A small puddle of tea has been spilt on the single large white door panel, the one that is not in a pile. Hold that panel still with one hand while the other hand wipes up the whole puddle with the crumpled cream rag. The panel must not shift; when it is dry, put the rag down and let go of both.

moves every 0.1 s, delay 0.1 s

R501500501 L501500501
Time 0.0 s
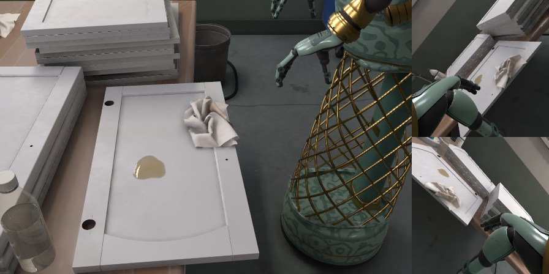C538 R557605511500600500400500499081t513490603i518589604m503590605e568544564 L550608434500600500600500500081t513510603i518411604m503411605e580535475

Rt506503501i500503499m500501500
Rt531522501i501508497m500508499
Rt549548489i503521488m500519496
Rt543570472i504527481m500530487
Rt510576460i504523481m500529483
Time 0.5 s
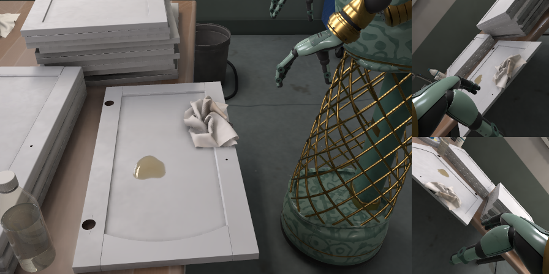C538 R557605511500600500400500499072t553518601i520602598m503603603e568544564 L550608433500600500600500500081t513510603i518411604m503411605e580535475

Rt487556468i502514486m500516489
Ri501505494m500508492
Rt490510494m500504495
Rt493504498i500502497
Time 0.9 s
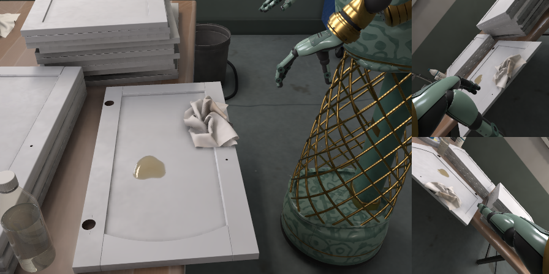C538 R557605511500600500400500499025t552584564i522619584m503626589e568544564 L550608433500600500600500500081t513510603i518411604m503411605e580535475

R501502501 L501501501
R501506501e499507500 L501506501e499507499
R501512501e499514500 L501512501e499514500
R501518501e499519500 L501517501e499519500
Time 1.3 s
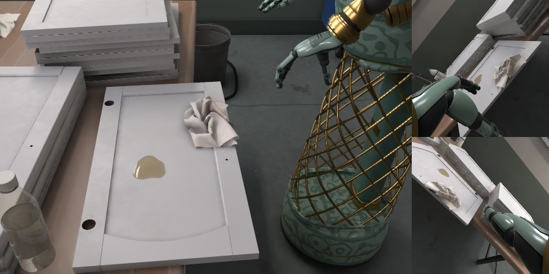C538 R557607511500600500400500499023t547587562i522618584m503628585e568547564 L550611433500600500600500500081t513510603i518411604m503411605e580538475

R501523501e499522499 L501522501e498521498
R501526501e498523498 L501525501e497523497
R501524501e498523498 L501524501e497522497
R501521501e499521499 L501521501e498521498
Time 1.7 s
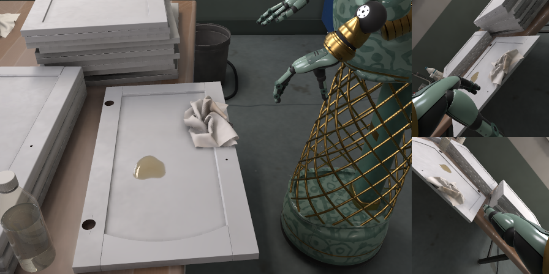C538 R557617511500600500400500500024t547587562i522619584m503628585e567557563 L550621433501600500600499501081t513510603i518411604m503411605e580547474

R502518501e500520500 L501518501e499520500
R502519501e500521500 L501518501e499521500
R501520501e499522500 L501519501e499522500
R501522501e499522499 L501522501e498522499
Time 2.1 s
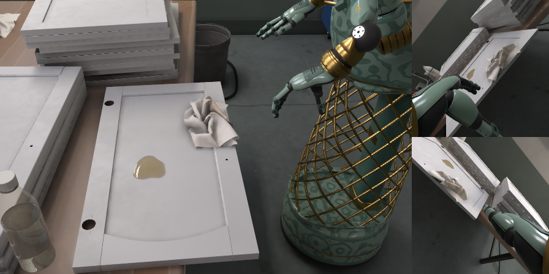C538 R557626511500600500400500499024t547587562i522619584m503628585e567566563 L550630433500600500600500500081t513510603i518411604m503411605e580556474

R501521501e499522499 L501521501e498522499
R501520501e499521500 L501519501e499521500
R501520501e499521500 L501519501e499521499
R501519501e499521500 L501519501e499521499
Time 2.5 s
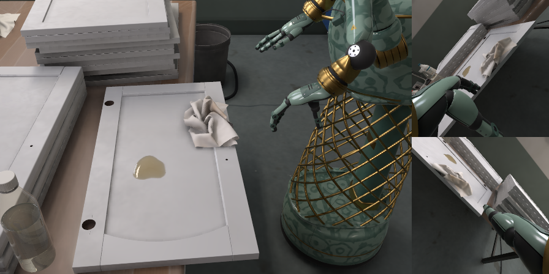C538 R557636511500600500400500499024t547587562i522619584m503628585e567575563 L550639433500600500600500500081t513510603i518411604m503411605e580565474

R501520501e499521500 L501520501e499521499
R501520501e499521500 L501520501e499521499
R501517501e500520501 L501517501e499521501
R501511501e501516501 L501510501e500517503
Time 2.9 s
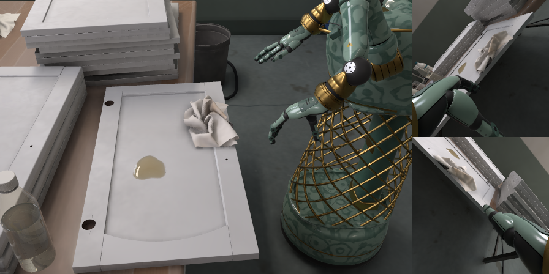C538 R557644511500600500400500499024t547587562i522619584m503628585e567584563 L550648434500600500600500500081t513510603i518411604m503411605e580574475

L501504501
Ri500500499
hold
hold
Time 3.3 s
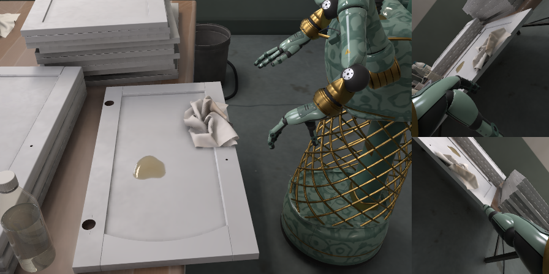C538 R557646512500600500400500499023t547587562i522618585m503628585e568586564 L550649434500600500600500500081t513510603i518411604m503411605e580576475

Ri500501499
R499501501i500501499 L500500501t500497501i500503501m500503500
R490502501499497502500 L494497505500499502500t500495501i500505501m500505500
R479503501499494504500i500501498 L486493510499498504500m500505500
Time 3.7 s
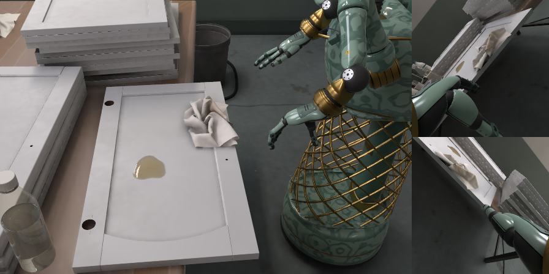C538 R556646511500600500400500499023t547587562i522618585m503628585e567586565 L549649434500600500600500501081t513509604i518412605m503412605e580576476

R467505501498491505500 L478489515499498507500t500494500i500505500m500505500
R457506501498489507500 L472486518499497509500t500495500i500504500m500505500
R453506501498488508500i501503496 L469485519499496510500t500493501i500504501m500502500
R452506501497488509500 L469485519500497510500t500499500i500501500m500502500
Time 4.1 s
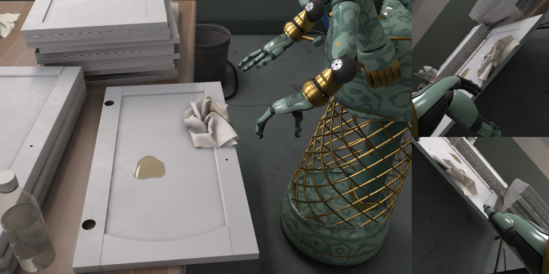C538 R539648511492600498402491484023t547587562i522617586m503628585e562591571 L538644440490599498599510505070t513502604i518419605m504418605e580577485

R452506501497487509500 L469485519500497510500
R452506501498487509500 L469485519500496510500e500504516
R452506501497488509500 L469485520499496510500m500501500e505501510
R452506501497489508500 L469485519499497510500e506498505
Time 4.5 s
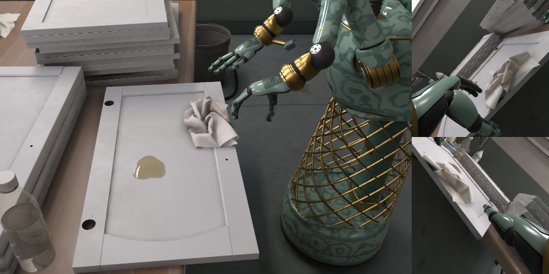C538 R518651511481598492408480467023t547587562i522618585m503628585e557599577 L523638448476597497596524510069t513501605i518420605m504419605e582578492

R454512501498491507500 L468489519499497508500e502499500
R457519501498493506500 L468494519500498506500e497501498
R468523500 L472500517500499505500e492503496
R480523500 L478505513e490504495
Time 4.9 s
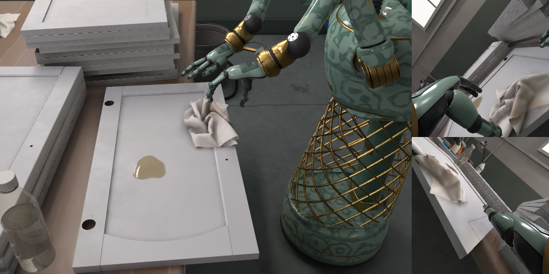C538 R498658512475596487415472456023t547587562i522618585m503628585e553609576 L508634457466594495593534514069t513501604i518420605m504420605e582578492

R491519500500499501500 L486505509e491504495
R498513500 L493503506e493503495
R502506500 L497502503e495502496
Ri500502497m501499501
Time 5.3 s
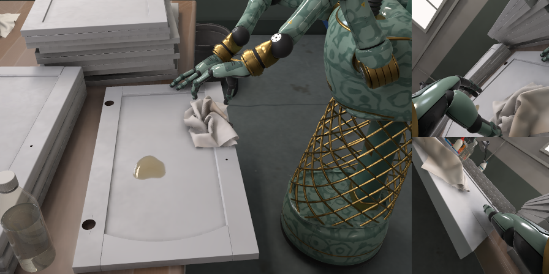C538 R494665511474596486416471455024t547587562i522619583m503629585e552613574 L502636460465593494592536514069t513501604i518420605m504420605e580578491

Rm501499501
L501500500
Ri501501497
Rm500500501
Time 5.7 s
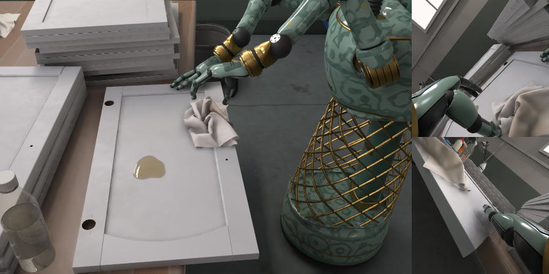C538 R494665511474595486416470455024t547587562i522620583m504629585e552614575 L502636460465593494592536514069t513501604i518420605m504420605e580578490

Ri501501497
Ri500501497m500499502 L502499501
Ri500501496m500499501
Rm500499502
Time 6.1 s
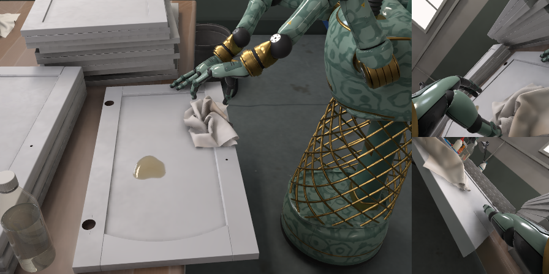C538 R494665511474595486416470455025t547587562i522620582m504630585e552614574 L502636460465593494592536514069t513501604i518420605m504420605e580578490

hold
Ri500500501
R501501501i500501500m501497503
R501502501i500500501m501498502
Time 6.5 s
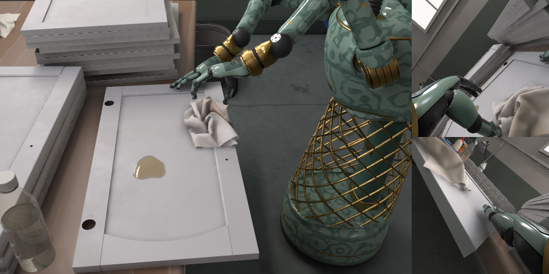C538 R494665511474596486416470455026t547587562i522621579m503630585e551614574 L502636460465593494592536514069t513501604i518420605m504420605e580578490

R501503501i500499502m500497503 L501500500
Rm500498502
R502503500i500499501m500497503
Ri500499501m500497504
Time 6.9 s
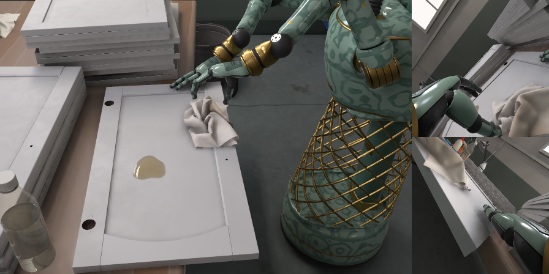C538 R494666511473595486416470455026t547587562i522621580m504630584e551614574 L502636460465593494592536514069t513501604i518420605m504420605e580578490

hold
Rm500496505
Ri500498502m500497504
hold
